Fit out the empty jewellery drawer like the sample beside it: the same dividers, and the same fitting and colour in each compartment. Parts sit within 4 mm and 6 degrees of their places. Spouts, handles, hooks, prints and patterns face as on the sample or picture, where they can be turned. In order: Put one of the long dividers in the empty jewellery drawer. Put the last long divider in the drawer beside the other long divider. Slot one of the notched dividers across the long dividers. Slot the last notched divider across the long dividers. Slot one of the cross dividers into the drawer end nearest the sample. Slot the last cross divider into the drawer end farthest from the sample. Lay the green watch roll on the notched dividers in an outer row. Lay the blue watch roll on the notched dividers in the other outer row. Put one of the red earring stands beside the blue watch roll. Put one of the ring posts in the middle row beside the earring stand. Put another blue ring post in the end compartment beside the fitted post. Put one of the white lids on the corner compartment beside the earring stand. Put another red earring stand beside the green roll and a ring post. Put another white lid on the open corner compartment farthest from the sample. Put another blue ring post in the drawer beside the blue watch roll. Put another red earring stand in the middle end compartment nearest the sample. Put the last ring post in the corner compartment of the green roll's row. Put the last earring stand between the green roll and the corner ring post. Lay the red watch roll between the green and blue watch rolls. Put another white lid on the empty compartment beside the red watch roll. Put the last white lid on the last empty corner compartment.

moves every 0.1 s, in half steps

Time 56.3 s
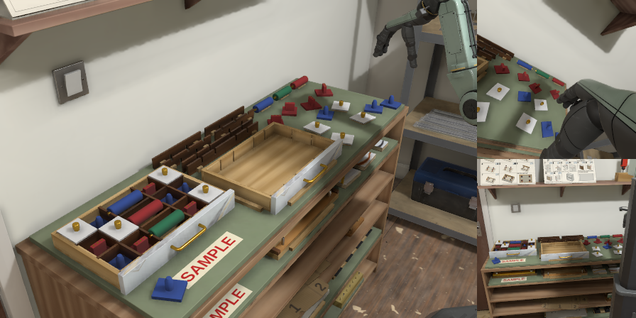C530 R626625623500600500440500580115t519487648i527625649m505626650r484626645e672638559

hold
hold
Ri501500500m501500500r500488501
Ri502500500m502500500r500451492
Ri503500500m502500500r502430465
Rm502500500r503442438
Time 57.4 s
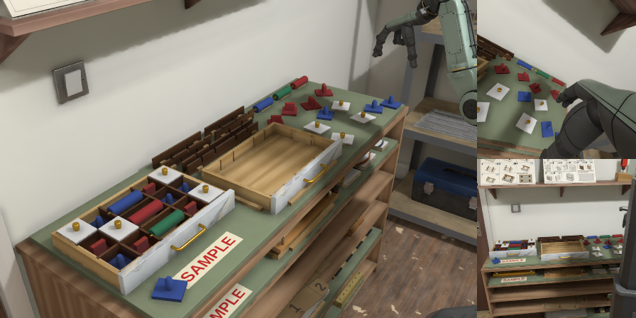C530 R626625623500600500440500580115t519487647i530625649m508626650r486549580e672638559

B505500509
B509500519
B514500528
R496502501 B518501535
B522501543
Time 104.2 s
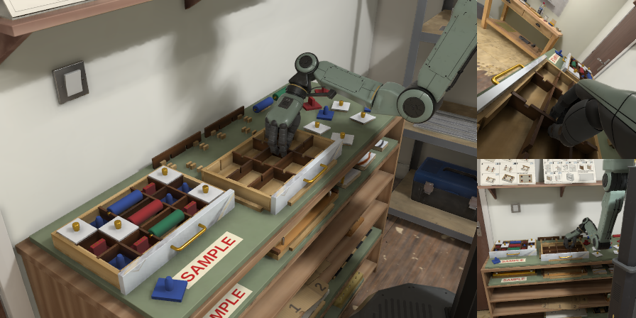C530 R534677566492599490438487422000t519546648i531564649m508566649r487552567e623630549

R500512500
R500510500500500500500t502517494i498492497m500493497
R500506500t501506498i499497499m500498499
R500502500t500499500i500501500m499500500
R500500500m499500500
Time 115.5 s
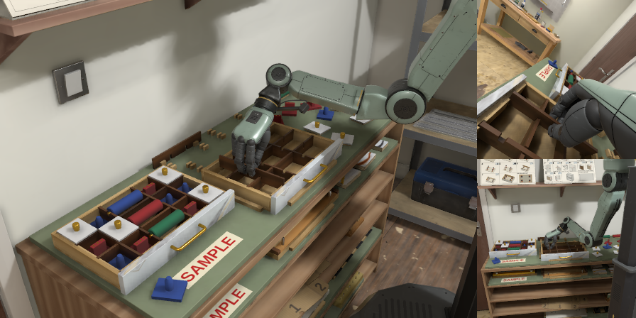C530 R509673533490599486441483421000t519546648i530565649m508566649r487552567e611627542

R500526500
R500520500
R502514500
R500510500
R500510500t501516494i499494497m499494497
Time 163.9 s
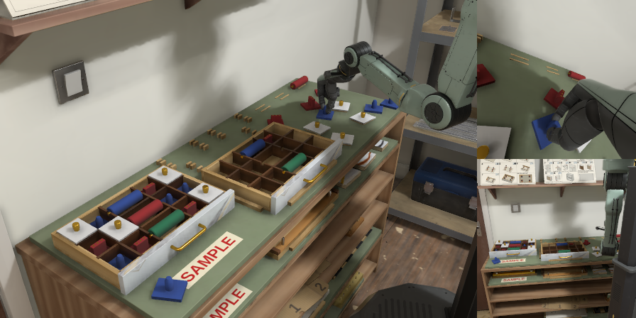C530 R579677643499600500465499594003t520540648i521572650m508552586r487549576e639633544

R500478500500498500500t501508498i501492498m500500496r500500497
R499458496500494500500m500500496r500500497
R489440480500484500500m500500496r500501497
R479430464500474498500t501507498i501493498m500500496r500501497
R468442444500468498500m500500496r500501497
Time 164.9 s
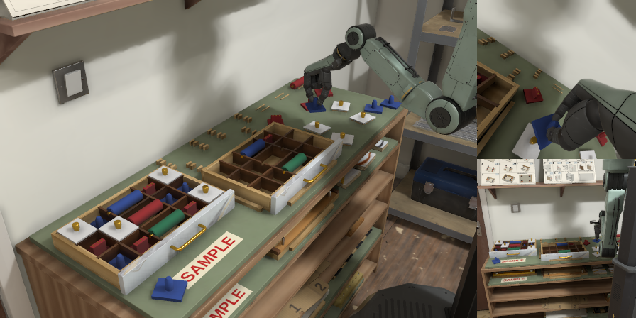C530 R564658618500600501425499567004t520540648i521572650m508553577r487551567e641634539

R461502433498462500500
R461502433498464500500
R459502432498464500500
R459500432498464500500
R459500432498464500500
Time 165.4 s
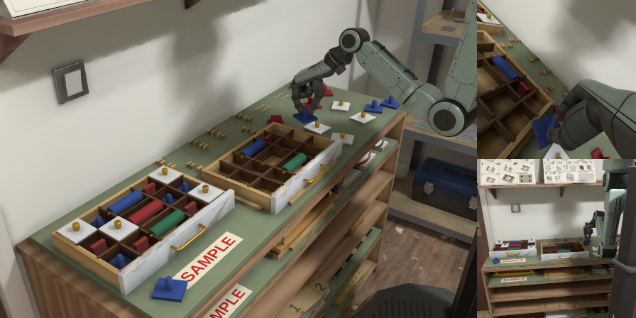C530 R555659601500600501409500540004t520540648i521572650m508553577r487551567e641634537

R458500430500464500500
R455502424500464500500
R454502420498464500500
R455504422498468500500
R456510428498472500500
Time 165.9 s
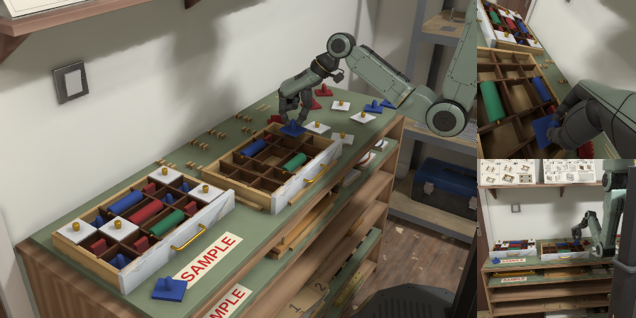C530 R541659578500600501400500506004t520540648i521572650m508553577r487551567e639634537

R470522452498480500500
R486528477498488500500
R496520491499494502500
hold
hold
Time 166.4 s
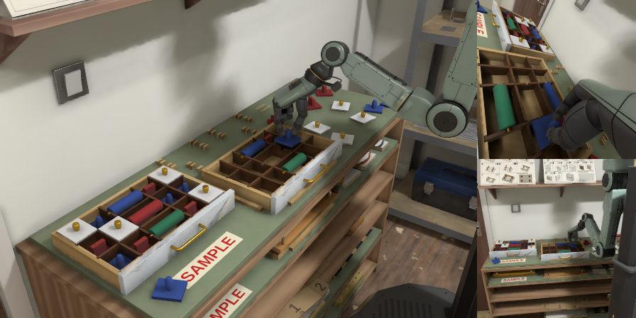C530 R538664573500600501400500497004t520540648i521572650m508553577r487551567e639634536

hold
R500504500500498500500
R502508500500496500500
R502508500
R500508500
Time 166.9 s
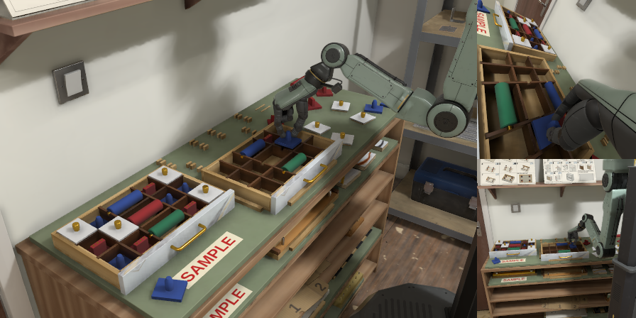C530 R539665573499600501400499495004t520540648i521572650m508553577r487551567e639634536

R500510500
R500512500
R500516500
R500522500
R500526500
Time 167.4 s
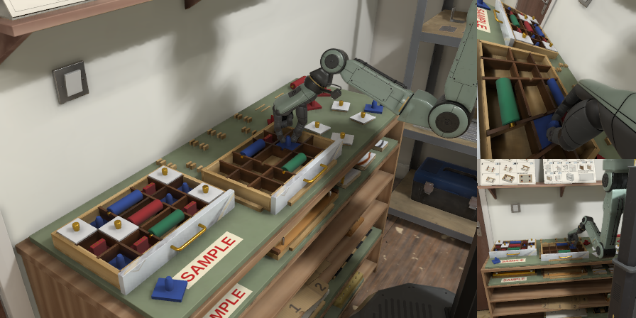C530 R539670573500600501400500495004t520540648i521572650m508553577r487551567e640634535

R500524500
R500522500
R500516500
R500510500
R500506500t501505499i501495499r500501500
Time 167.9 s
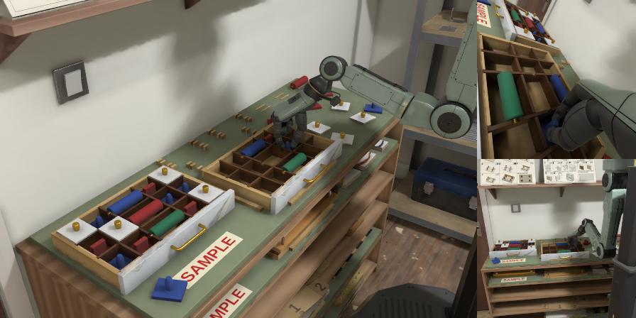C530 R539675573500600501400500495004t520540648i521572650m508553577r487551567e641634535

Rt500502500i500498500r500501500
Rt500499500i500501500r500499500
Rr500499500
Rt500499500i500501500
Ri500501500
Rt500497500i499503500
hold
Rm500500502r500499503
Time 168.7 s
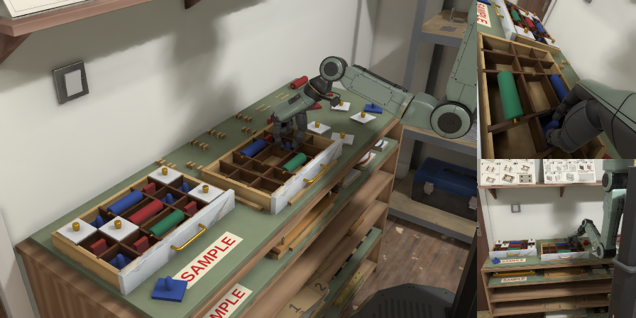C530 R539675573499600501400499495010t520536649i521576650m508553576r487551567e641634535

R500496500m500499506r500499506
R500480500t500497500i500504500m500499505r500499508
R505462503500504500500t500496500m499499508r500499507
R521448518500508500500r500499506
R537444534500512500500m500500506
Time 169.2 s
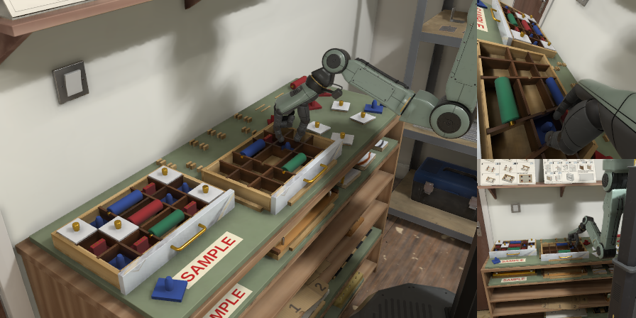C530 R540667575499600501400499498015t520532649i521581650m508552586r487549577e641634535

R556456552498518500500m500500503
R569474564498520499500m500501502r500500501
R574490569500522498500m500501501
R574498571501524498500
R574502571501526498500m500500501
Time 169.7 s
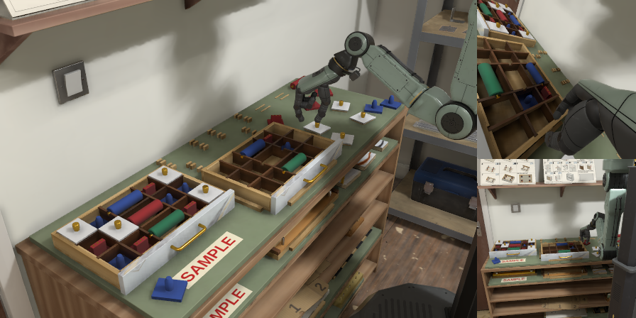C530 R558661592499600500402499518016t520532649i521581650m508553589r487548579e645634533

R577502572500528498500
R577502572500528498500
R577500572501528498500
R574500571501528498500
R574502571501528498500
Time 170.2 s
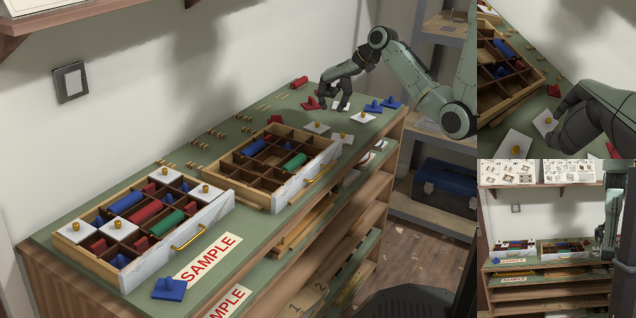C530 R577661609499600500409499541016t520532649i521581650m508552590r487548579e647634532

R576502570501528498500
R577502572502528500500
R575500573502528500500
R575500573501528498500
R574502571500528498500
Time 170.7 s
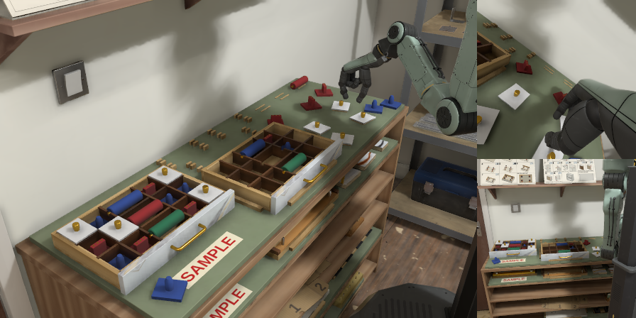C530 R600661631499600500424499565016t520532649i521581650m508552590r487548579e646634537

R576502570500526498500
R577502572501524498500
R575504573501524498500
R569514566501520498500
R561526555501516498500
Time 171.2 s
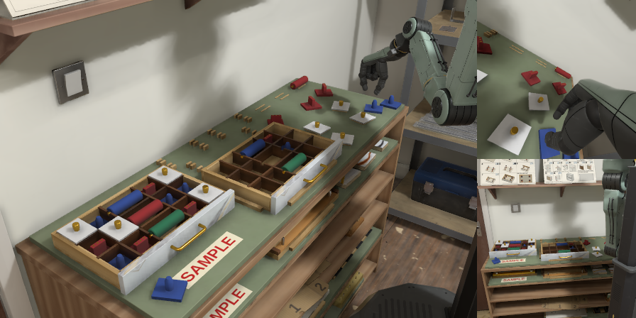C530 R620662650499600500441499580016t520532649i521581650m508552590r487548579e646633548

R540536538501512498500
R519538520502508500500
R506524507
R502508500
R500500498500502498500
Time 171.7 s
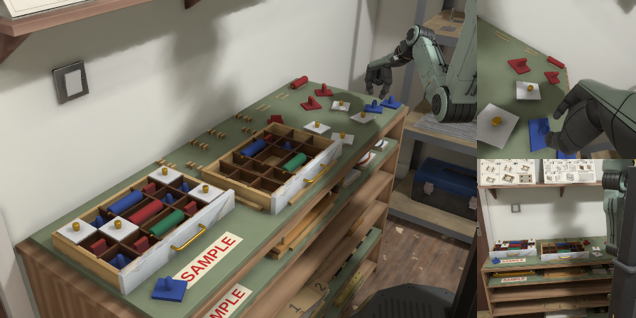C530 R626669656499600501446499584016t520532649i521581650m508552590r487548580e647632549

R500500500
hold
R500502500
R498508499500498500500
R495514497
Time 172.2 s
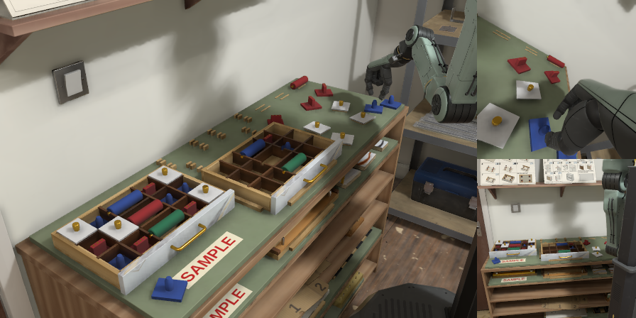C530 R626670656500600500446500584016t520532649i521581650m508552590r487548580e647632549

R497522497500498500500
R498528499t500502500i500497500
R500528500t500505500i500494500
R500522500i500494500
R500512500t500504500i501494500
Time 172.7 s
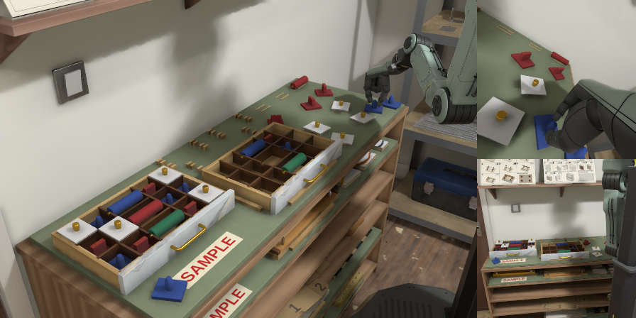C530 R625676655500600500445500584010t520535649i521576650m508552590r487548580e647633548

Rt500504500i501494500
R500500500t500504500i501494500
Rt500499500i500498500
Rt500503499i500495498m500500499
Rt500508498i501492497m500500496r500500497
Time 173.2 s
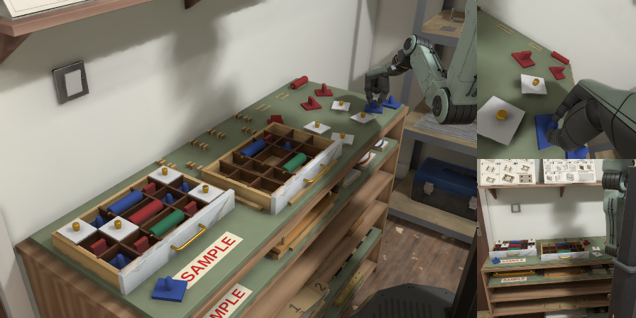C530 R625677655500600500445500584006t520537649i521571651m508552590r487548580e647633548

Rt501511497i502490497r500500496
Rm500500496
R500496500t501511497m500500496r500500497
R500480498t501509498i501491497m500500496r500500497
R497462497m500500496r500500497
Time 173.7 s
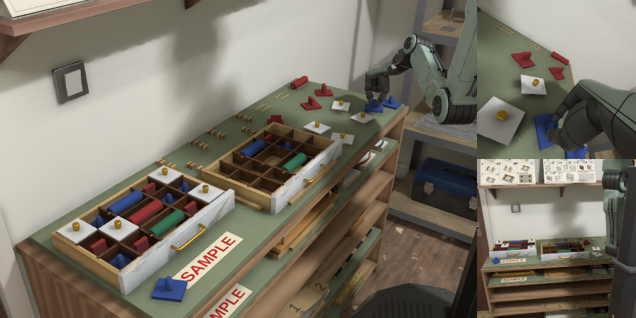C530 R625675655500600500445500584004t519538648i522571650m508553583r487549574e647633548

R487442489500502500500m500500496r500501497
R472430476500506500500t502508498i501492498m500500496r500501497
R453440458500506500500m500500497r500501497
R437458443500506500500m500501497r500501497
R427478435500508500500t501508498
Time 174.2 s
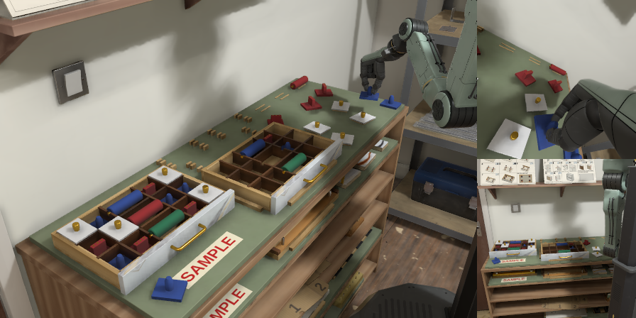C530 R616660646500600501449499586005t520538649i522570651m508553577r487550569e646633543

R424492432498508500500r499501498
R426498433498508500500
R424500434499508502500
R424500434499508502500
R424500434500508500500
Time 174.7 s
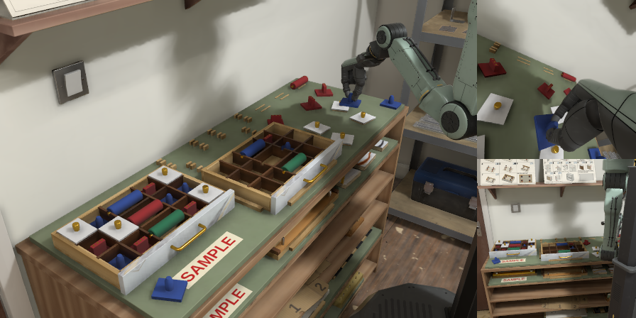C530 R595659628500600501457500590005t520538649i522570651m508554576r486551567e647634531

R424500432500508500500
R424500434499508502500
R424502434499508502500
R424502434498508500500
R424500432498508500500
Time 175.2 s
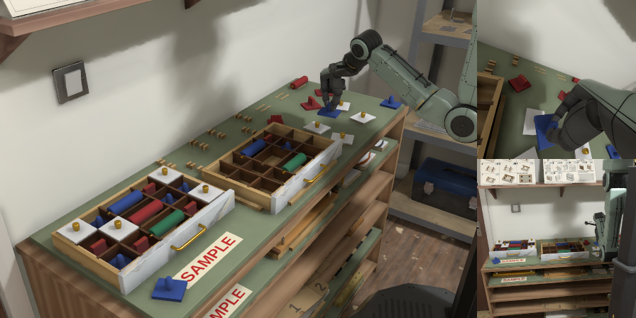C530 R574659609500600501465499594005t520538649i522570651m508554576r486551567e649634529

R424500434499508502500
R424500434499508502500
R426500433498506500500
R430504439498506500500
R440512448498504500500
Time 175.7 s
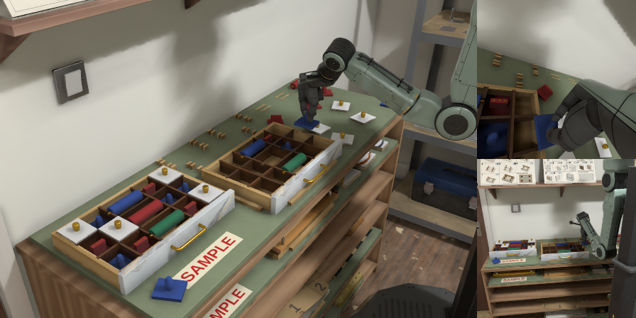C530 R555659592500600501471499596005t520538649i522570651m508554576r486551567e641634533

R461522466498502500500
R482526484
R495516495
hold
hold
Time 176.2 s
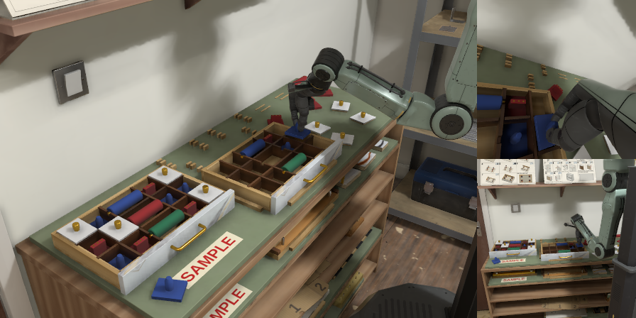C530 R548664585500600501473499596005t520538649i522570651m508554576r486551567e638634534

R503504503500506502500
R503510505500508502500
R503510503500506500500
R502506501
R500508500
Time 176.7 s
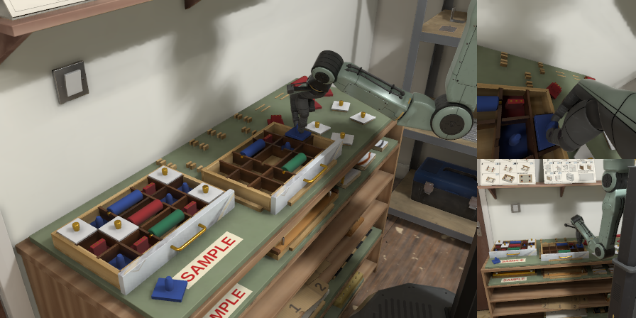C530 R548666586499600501477499597005t520538649i522570651m508554576r486551567e639634533

R500514500
R500518500
R500522500
R500524500
R500524500
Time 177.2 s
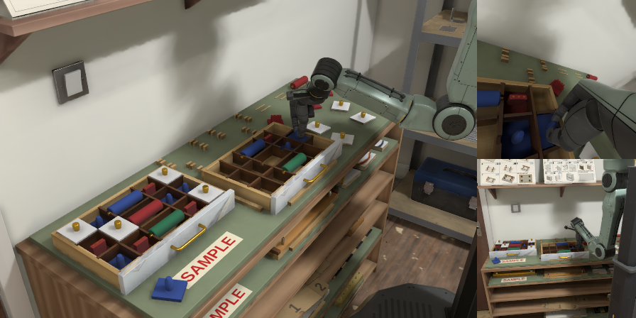C530 R548670586499600501477499597005t520538649i522570651m508554576r486551567e640634533

R500522500
R500518500
R500510500
R500506500t501506498i500494498r500501500
Rt500502500i500498500r500501500
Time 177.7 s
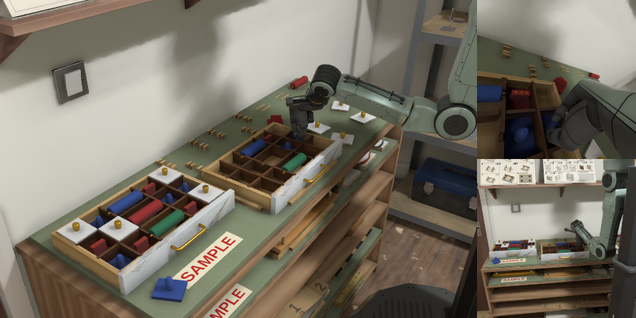C530 R548675586499600501477499597005t520538649i521570651m508554576r486551567e641634533

R502500500t500499500i500501500r500499500
Rr500499500
R500500500t500499500i500501500
Rt500499500i500501500
Rt500497500i500503500
Rt500496500i499506500m500499503r500499503
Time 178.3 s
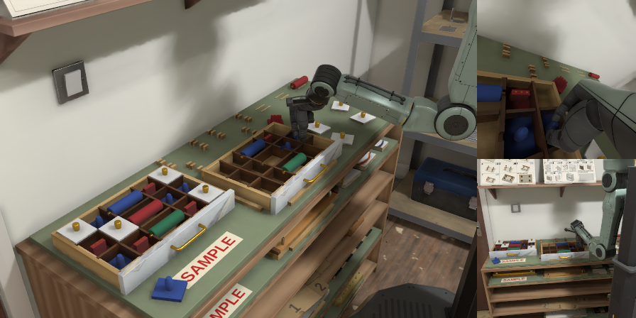C530 R548675586499600501477499597010t519534649i521574651m508554576r486551567e641634533

Rm500497505r501499506
Rt500499500m500499508r501498509
R500496500t500502500i500501499m500500505
R500482500500498500500t500501500i499502499m500500503r500499506
R503464503500494500500m500500503
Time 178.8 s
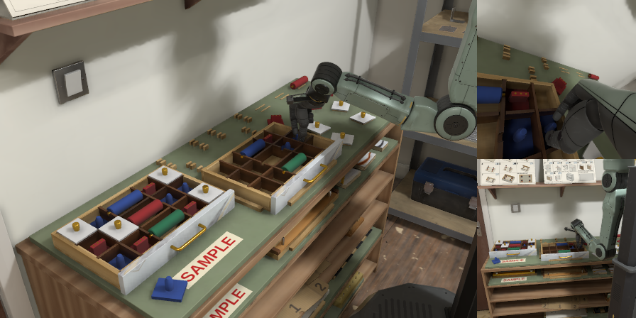C530 R548672586499600501476499597012t519534649i520578650m508552584r487548578e641634533

R512448518500484500500i500501500
R522444532500474500500m500500503
R530456546500468500500m500500503
R535474553500466500500
R536488557500466500500m499501502
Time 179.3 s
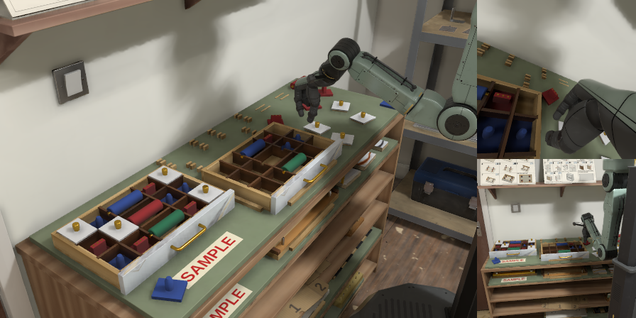C530 R555661597499600500451500587013t519534649i521579650m508552589r487548579e644634533

R536496555502468500500
R536502555502466500500m500501501
R536508557502466500500
R536518557502468500500
R532528550500472500500
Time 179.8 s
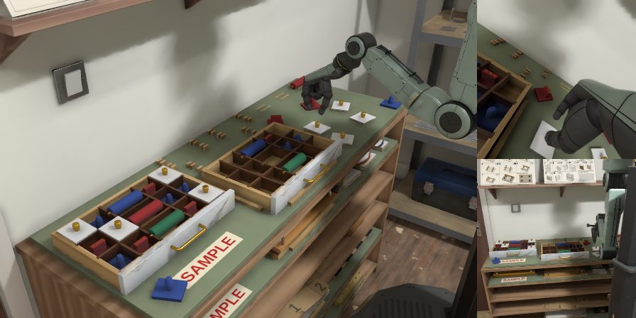C530 R565664613499600500426499567013t519534649i521579650m508553590r487548579e645634534

R522538534500478498500
R512538518501484498500
R506522507502492500500
hold
R500500498
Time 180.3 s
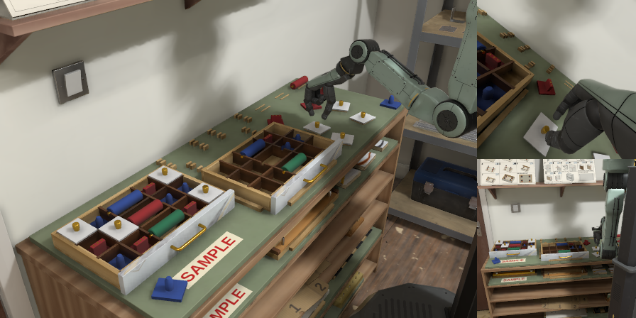C530 R568670617500600500419499559013t519534649i521579650m508553590r487548579e644634535

hold
hold
hold
R500506500
R498514499
R498522499
